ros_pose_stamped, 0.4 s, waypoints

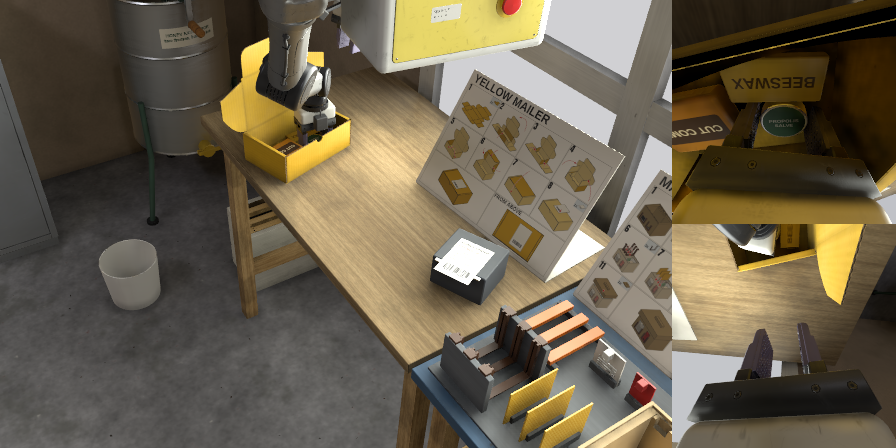R 558 -62 231, -6 12 -99, 90 44 0, 33. L 483 60 18, 0 0 -100, 8 -100 0, 56. Base. Camera -988 567 1059, 71 -27 -65, -35 -93 1
right_pose: {position: {x: 0.5578, y: -0.0620, z: 0.2307}, orientation: {x: -0.528, y: -0.847, z: -0.035, w: 0.058}}
right_gripper: {position: 0.0334}
left_pose: {position: {x: 0.4828, y: 0.0603, z: 0.0177}, orientation: {x: -0.999, y: -0.038, z: 0.000, w: 0.000}}
left_gripper: {position: 0.0558}
base: {forward: 0.0000, left: 0.0000, turn_left: 0.000}

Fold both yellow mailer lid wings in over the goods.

right_pose: {position: {x: 0.5582, y: -0.0593, z: 0.2318}, orientation: {x: -0.528, y: -0.847, z: -0.035, w: 0.058}}
left_pose: {position: {x: 0.4829, y: 0.0602, z: 0.0278}, orientation: {x: -0.999, y: -0.038, z: 0.000, w: 0.001}}
left_gripper: {position: 0.0646}
base: {forward: 0.0000, left: 0.0001, turn_left: 0.000}
